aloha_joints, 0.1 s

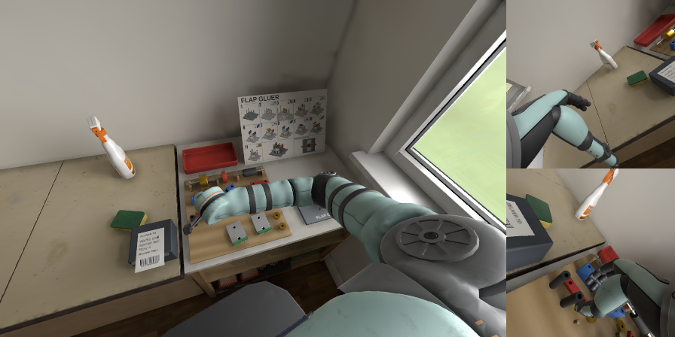R joints 47 33 -65 107 43 -96 104, 452 -56 799, 0 0 -100, 100 7 0, 32, tips 12 17 105, 18 62 105, 3 62 105. L joints 37 136 -52 141 81 -25 59, 338 396 1030, -1 0 -100, -100 0 1, 81, tips 13 10 103, 18 -89 104, 3 -90 105. Torso joints 262. Base. Head -27 44. Camera 119 -36 1385, 56 -33 -76, -46 -89 5
[0.639, 2.376, -0.905, 2.455, 1.421, -0.440, 1.028, 1.00, 0.013, 0.010, 0.103, 0.018, -0.089, 0.104, 0.003, -0.090, 0.105, 0.823, 0.573, -1.140, 1.865, 0.756, -1.668, 1.813, 0.39, 0.012, 0.017, 0.105, 0.018, 0.062, 0.105, 0.003, 0.062, 0.105, 0.262, 0.000, 0.000, 0.000, -0.477, 0.771]

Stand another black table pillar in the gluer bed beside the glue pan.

[0.639, 2.376, -0.906, 2.454, 1.422, -0.439, 1.027, 1.00, 0.013, 0.010, 0.103, 0.018, -0.089, 0.104, 0.003, -0.090, 0.105, 0.821, 0.571, -1.147, 1.855, 0.741, -1.647, 1.805, 0.39, 0.012, 0.018, 0.105, 0.018, 0.062, 0.105, 0.003, 0.062, 0.105, 0.262, 0.000, 0.000, 0.000, -0.477, 0.771]
